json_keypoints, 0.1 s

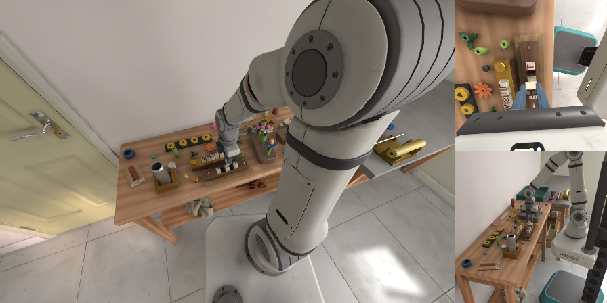R 380 115 99, 0 0 -100, -96 -29 0, 19. Base. Camera -2 144 647, 61 -4 -79, -7 -100 0
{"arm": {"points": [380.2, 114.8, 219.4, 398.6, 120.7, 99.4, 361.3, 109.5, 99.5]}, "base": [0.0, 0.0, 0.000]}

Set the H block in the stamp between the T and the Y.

{"arm": {"points": [382.1, 99.6, 195.2, 398.8, 104.3, 75.4, 367.0, 95.4, 75.1]}}
